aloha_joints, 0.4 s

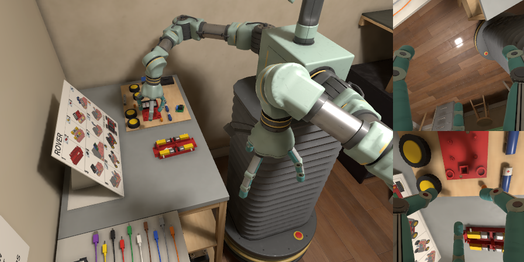R joints 88 48 -96 105 -131 93 70, 532 -256 77, 20 -1 -98, -76 63 -16, 76, tips 0 -46 147, 40 23 146, -40 23 147. L joints 133 72 -101 120 -117 140 -93, 332 369 313, 0 0 -100, 0 -100 0, 142, tips 0 82 147, 71 -41 147, -71 -41 147. Torso joints 329. Base. Camera 596 734 825, -20 -72 -67, -96 29 -2
[2.323, 1.255, -1.756, 2.097, -2.040, 2.452, -1.616, 1.00, 0.000, 0.082, 0.147, 0.071, -0.041, 0.147, -0.071, -0.041, 0.147, 1.542, 0.844, -1.671, 1.833, -2.283, 1.619, 1.220, 0.53, 0.000, -0.046, 0.147, 0.040, 0.023, 0.146, -0.040, 0.023, 0.147, 0.329, 0.000, 0.000, 0.000]

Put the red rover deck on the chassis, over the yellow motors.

[2.319, 1.256, -1.755, 2.099, -2.040, 2.447, -1.613, 1.00, 0.000, 0.082, 0.147, 0.071, -0.041, 0.147, -0.071, -0.041, 0.147, 1.572, 1.098, -1.761, 1.798, -2.239, 1.358, 0.544, 0.54, 0.000, -0.046, 0.147, 0.040, 0.023, 0.146, -0.040, 0.023, 0.147, 0.331, 0.000, 0.000, 0.000]
